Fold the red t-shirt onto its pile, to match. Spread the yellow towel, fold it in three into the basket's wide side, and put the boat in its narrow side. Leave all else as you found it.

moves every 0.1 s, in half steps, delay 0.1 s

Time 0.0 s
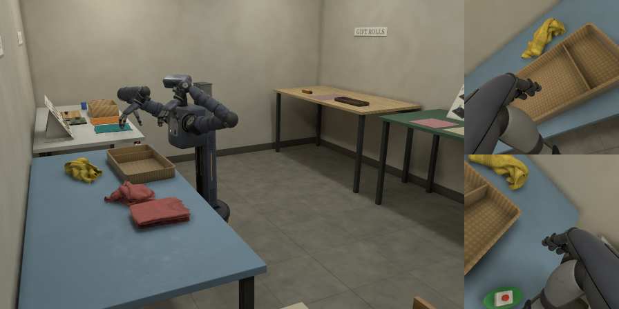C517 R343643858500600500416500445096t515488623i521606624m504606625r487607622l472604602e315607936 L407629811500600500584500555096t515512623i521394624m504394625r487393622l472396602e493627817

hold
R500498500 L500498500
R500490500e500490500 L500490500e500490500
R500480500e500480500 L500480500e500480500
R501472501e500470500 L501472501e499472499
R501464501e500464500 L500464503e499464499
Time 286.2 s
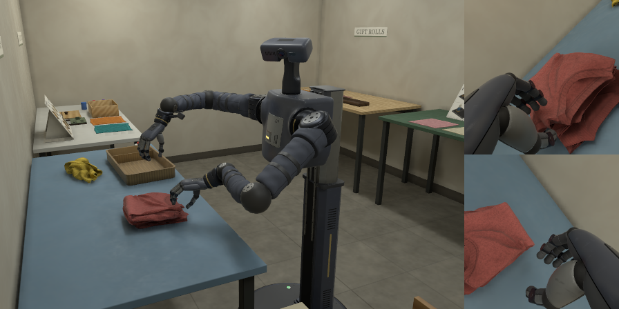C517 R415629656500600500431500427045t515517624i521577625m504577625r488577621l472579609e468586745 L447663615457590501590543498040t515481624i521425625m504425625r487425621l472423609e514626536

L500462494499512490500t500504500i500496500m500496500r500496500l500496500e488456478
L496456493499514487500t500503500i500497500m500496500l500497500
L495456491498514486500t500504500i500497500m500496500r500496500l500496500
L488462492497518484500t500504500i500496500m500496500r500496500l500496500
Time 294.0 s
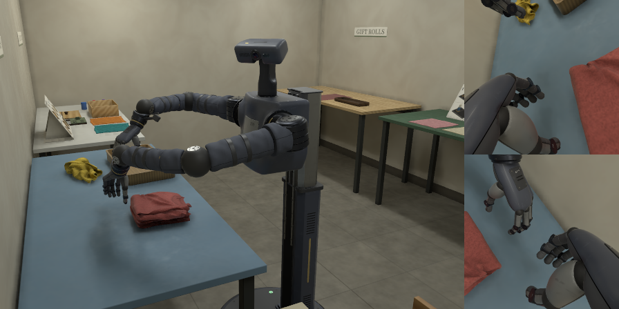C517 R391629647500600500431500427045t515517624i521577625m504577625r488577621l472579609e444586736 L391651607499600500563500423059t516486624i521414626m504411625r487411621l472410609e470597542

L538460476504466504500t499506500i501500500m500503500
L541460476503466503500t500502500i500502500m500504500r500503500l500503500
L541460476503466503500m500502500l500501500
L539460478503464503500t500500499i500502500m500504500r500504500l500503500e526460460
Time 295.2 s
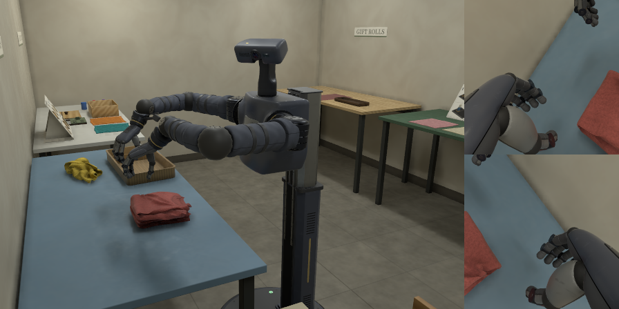C517 R391629647500600500431500427045t515517624i521577625m504577625r488577621l472579609e444586736 L415626593490599502599510487049t515484624i521421626m504420625r487420621l472418609e485577518

hold
hold
hold
hold
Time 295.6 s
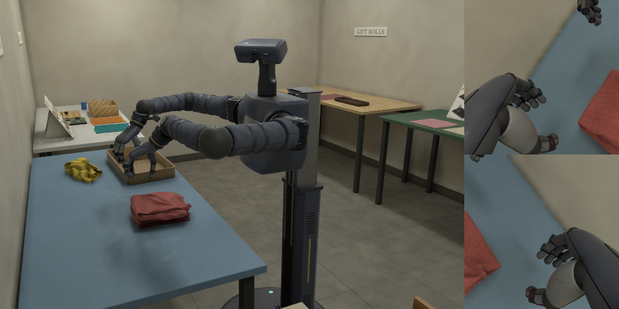C517 R391629647500600500431500427045t515517624i521577625m504577625r488577621l472579609e444586736 L415626592490600502599510487050t515486624i521421626m504421625r487420621l472418609e485577518

B500500499
B500500494
B500500486
B500500477
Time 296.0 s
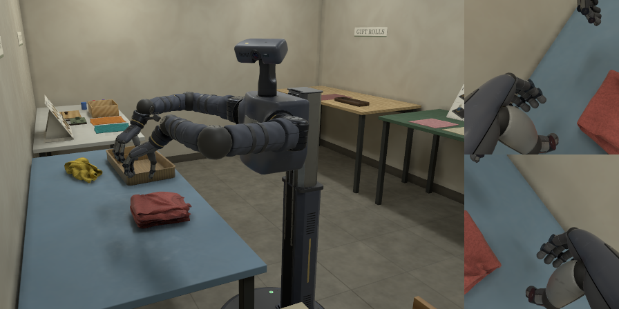C517 R391629650500600500430500428045t515517624i521577625m504577625r488577621l472579609e446586738 L414626595490600502598510485050t515486624i521421626m504421625r487420621l472418609e483577519

R500500503 B500500470
R501500504 L500500503 B500500464
B500500458
B500500452
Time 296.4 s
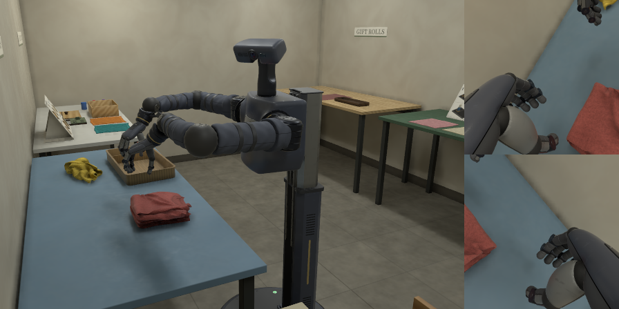C517 R394629666500600500423500436045t515517624i521577625m504577625r488577621l472579609e458586748 L411626609491600503596510475050t515486624i521421626m504421625r487420621l472418609e471577526

B500500446
L500498503 B500500440
B500500435
R500500503 B500500431
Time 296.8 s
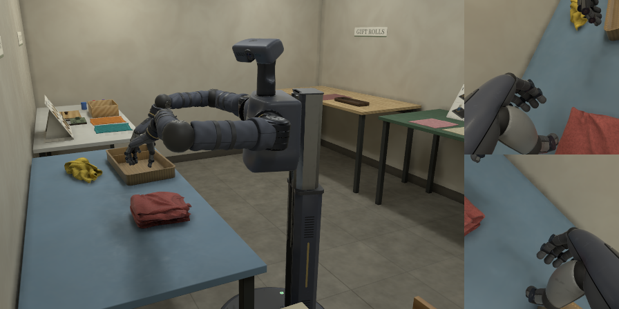C517 R402629692500600500413500451045t515517624i521577625m504577625r488577621l472579609e480586761 L409626633491600505590510458050t515486624i521421626m504421625r487420621l472418609e453577541

B500500427
B500500424
R503498500 B500500422
B500500420
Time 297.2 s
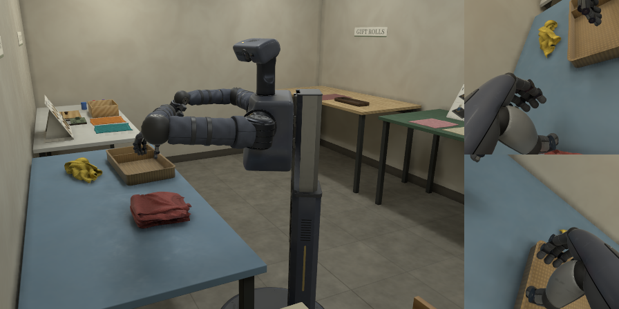C517 R420629722500600500404500473045t515517624i521577625m504577625r488577621l472579609e511586771 L412626663493600506578510438050t515486624i521421626m504421625r487420621l472418609e434577563

L503500500 B500500417
B500500416
B500500417
L500500500 B500500418
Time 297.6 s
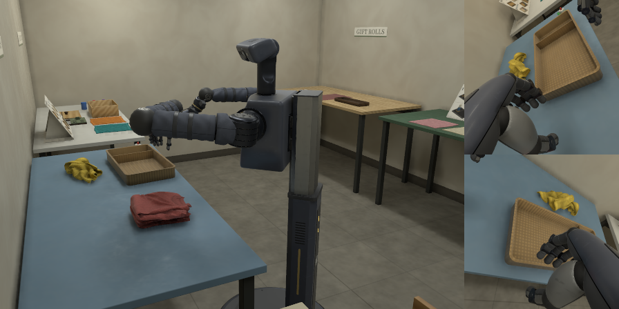C517 R446629750500600500400500498045t515517624i521577625m504577625r488577621l472579609e547586774 L424626695495600508560510421050t515486624i521421626m504421625r487420621l472418609e420577592

B500500419
B500500421
B500500424
B500500427
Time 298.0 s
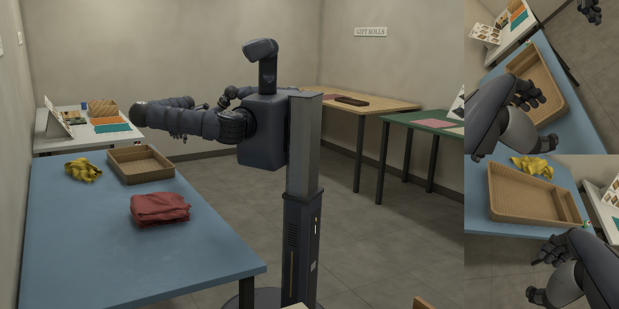C517 R477629769500600500402500522045t515517624i521577625m504577625r488577621l472579609e581586769 L442626721497600509539510408050t515486624i521421626m504421625r487420621l472418609e414577623

B500500430
R499500499 B500500435
B500500440
B500500446
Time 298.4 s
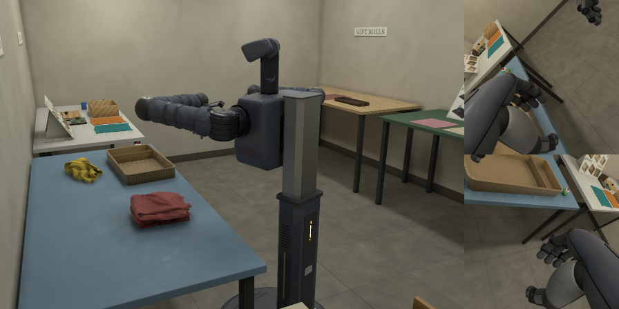C517 R506629779500600500409500541045t515517624i521577625m504577625r488577621l472579609e607586758 L462626739498600509520510402050t515486624i521421626m504421625r487420621l472418609e414577649

B500500451
L497500497 B500500458
B500500464
B500500471
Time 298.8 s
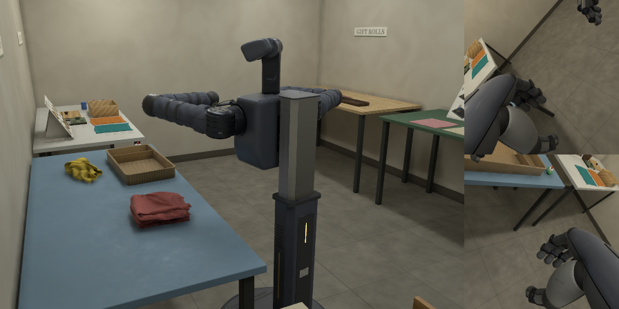C517 R526629783500600500415500553045t515517624i521577625m504577625r488577621l472579609e623586748 L477626748500600510507510401050t515486624i521421626m504421625r487420621l472418609e417577665

R496500498 B500500478
B500500486
L497500500 B500500493
B502500498
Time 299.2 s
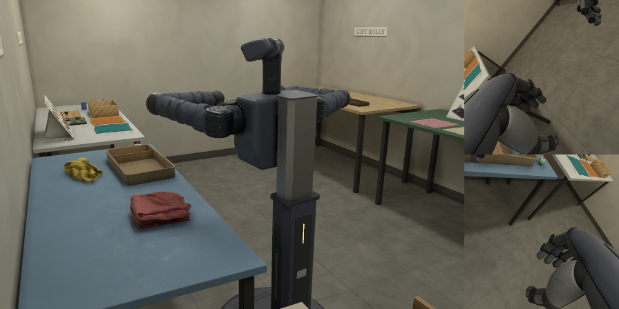C517 R533630783500600500418500557045t515517624i521577625m504577625r488577621l472579609e628586744 L482626752500600510502510400050t515486624i521421626m504421625r487420621l472418609e419577671

L499498499 B508500500
B517500500
B526500500
B533500501
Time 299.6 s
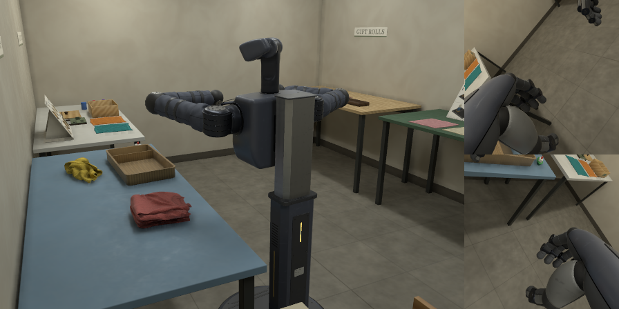C517 R530629789500600500418500557045t515517624i521577625m504577625r488577621l472579609e625586750 L479626757500599510502510401050t515486624i521421626m504421625r487420621l472418609e415577677

B541500501
B548500500
B553500500
B558500500
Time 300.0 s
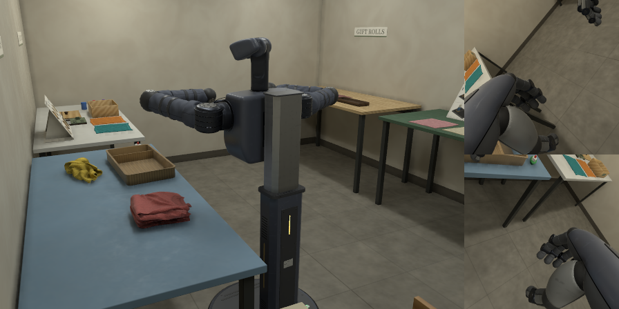C517 R519629806500600500418500557045t515517624i521577625m504577625r488577621l472579609e615586767 L469626775500600510502510401050t515486624i521421626m504421625r487420621l472418609e405577695

L499502501 B563500500
B566500500
B568500500
B569500500
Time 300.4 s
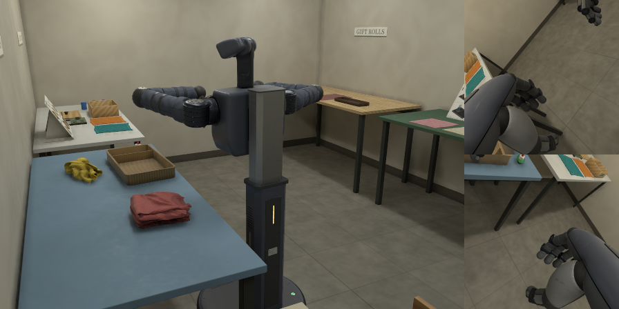C517 R505629832500600500418500557045t515517624i521577625m504577625r488577621l472579609e601586792 L454626800500600510502510400050t515486624i521421626m504421625r487420621l472418609e391577719

B570500500
B569500500
B567500500
B564500500
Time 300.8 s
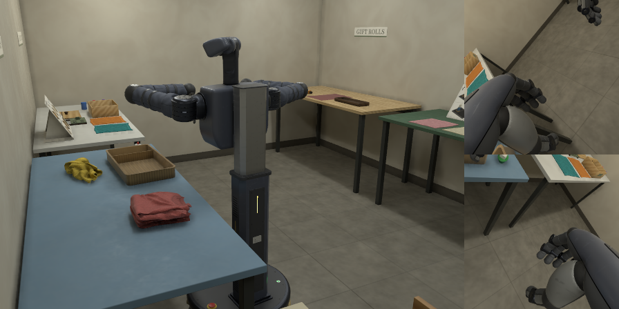C517 R490630858500600500418500557045t515517624i521577625m504577625r488577621l472579609e586586819 L439626826500600510502510400050t515486624i521421626m504421625r487420621l472418609e376577746

B560500500
R500498497 B555500500
B549500500
B543500500
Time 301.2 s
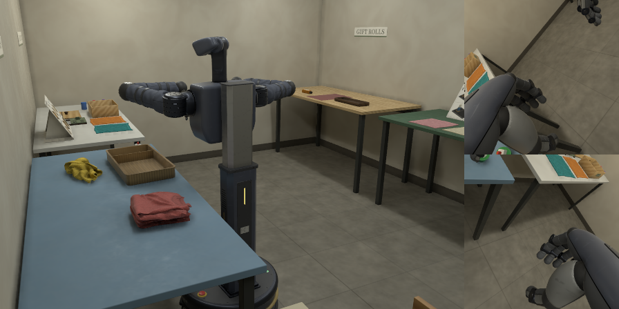C517 R477630880500600500418501557045t515517624i521577625m504577625r488577621l472579609e573586840 L427626848500600510502510400050t515486624i521421626m504421625r487420621l472418609e364577767

B536500500
B528500500
B520500500
B512500500
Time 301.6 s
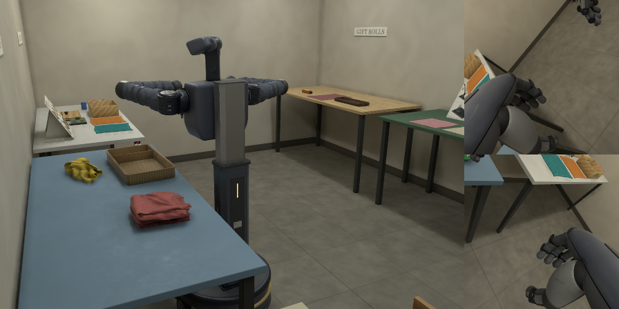C517 R471630891500600500418501557045t515517624i521577625m504577625r488577621l472579609e567586851 L420626859500600509502509400050t515486624i521421626m504421625r487420621l472418609e357577779

hold
B500500504
B500500511
B500500520
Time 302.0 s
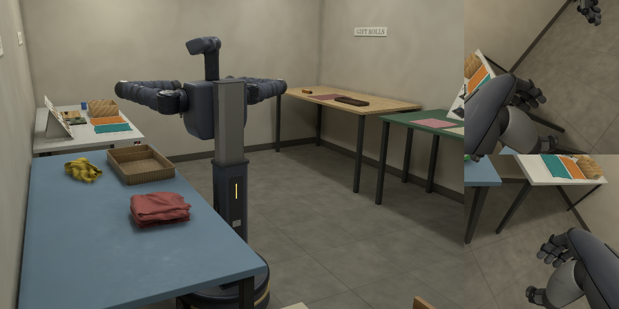C517 R469629891500600500417500556045t515517624i521577625m504577625r488577621l472579609e565586853 L419626859500600510503510401050t515486624i521421626m504421625r487420621l472418609e356577778

B500500527
R496500501 B500500533
L497500497 B500500539
R499498499 B500500545
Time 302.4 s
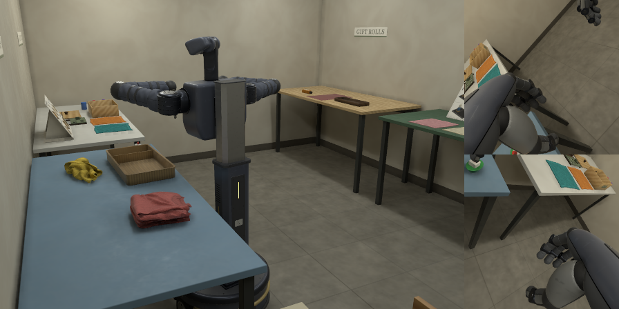C517 R454629890500600500412500547045t515517624i521577625m504577625r488577621l472579609e553586861 L407626853499600510513510401050t515486624i521421626m504421625r487420621l472418609e353577766

B500500551
B500500557
B500500562
R499500499 B500500567
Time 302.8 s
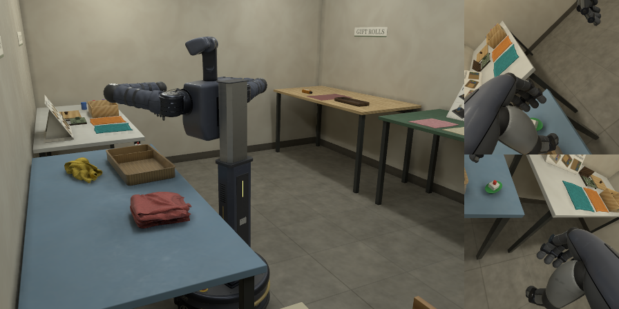C517 R428629884500600500405500532045t515517624i521577625m504577625r488577621l472579609e532586872 L389626839498600509530510405050t515486624i521421626m504421625r487420621l472418609e351577744

L499498499 B500500571
B500500574
B500500577
B500500579
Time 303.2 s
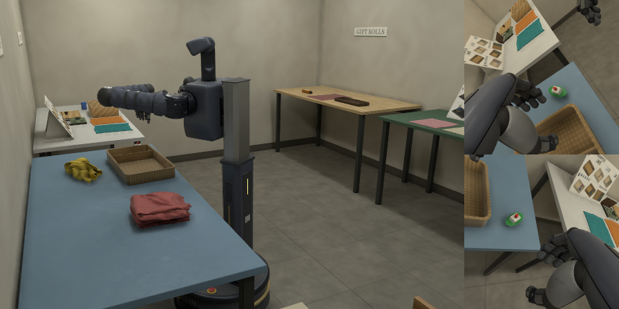C517 R398629869500600500400500510045t515517624i521577625m504577625r488577621l472579609e501586881 L369626816496600509550510414050t515486624i521421626m504421625r487420621l472418609e354577715

B500500581
R500498497 L500500497 B500500583
B500500584
B500500584
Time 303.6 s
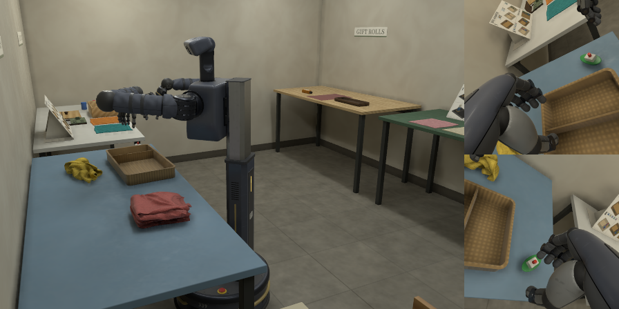C517 R368629844500600500401500484045t515517624i521577625m504577625r488577621l472579609e465586882 L354626786493600507570510429050t515486624i521421626m504421625r487420621l472418609e364577684

B500500583
B500500581
B500500579
B500500577
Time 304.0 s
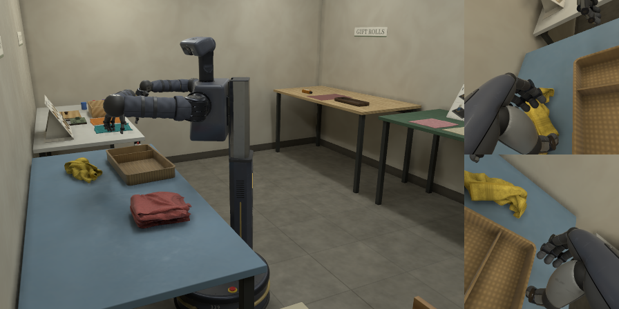C517 R347629813500600500408500460045t515517624i521577625m504577625r488577621l472579609e431586874 L347626754492600505585510449050t515486624i521421626m504421625r487420621l472418609e382577657

B500500574
B500500570
R501500501 B500500566
B500500561
